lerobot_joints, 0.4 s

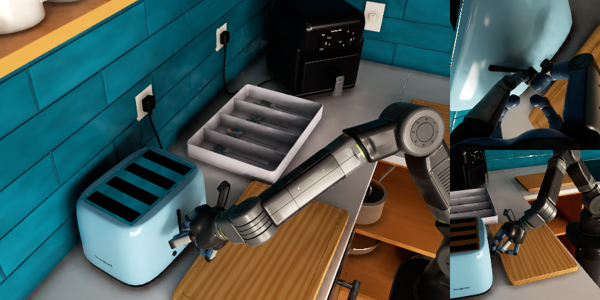R joints 10 31 55 98 96 -58 103, 617 213 101, 74 -20 -64, -58 29 -76, 7, tips 0 0 147, 23 0 109, 0 23 108, -23 0 108. Camera 199 868 929, 35 -71 -61, -90 -44 0
{"j1.pos": 10.1, "j2.pos": 31.3, "j3.pos": 55.3, "j4.pos": 97.7, "j5.pos": 95.8, "j6.pos": -58.5, "j7.pos": 103.3, "grip.pos": 5, "thumb_x.pos": 0.0, "thumb_y.pos": 0.3, "thumb_z.pos": 146.7, "index_x.pos": 23.1, "index_y.pos": 0.0, "index_z.pos": 108.8, "middle_x.pos": 0.0, "middle_y.pos": 23.1, "middle_z.pos": 108.2, "ring_x.pos": -23.2, "ring_y.pos": -0.1, "ring_z.pos": 108.1}

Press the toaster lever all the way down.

{"j1.pos": 10.3, "j2.pos": 30.7, "j3.pos": 55.5, "j4.pos": 98.3, "j5.pos": 96.1, "j6.pos": -58.5, "j7.pos": 103.5, "grip.pos": 5, "thumb_x.pos": 0.0, "thumb_y.pos": -0.4, "thumb_z.pos": 146.7, "index_x.pos": 23.2, "index_y.pos": -0.1, "index_z.pos": 108.7, "middle_x.pos": 0.0, "middle_y.pos": 23.2, "middle_z.pos": 108.1, "ring_x.pos": -23.2, "ring_y.pos": 0.0, "ring_z.pos": 108.3}
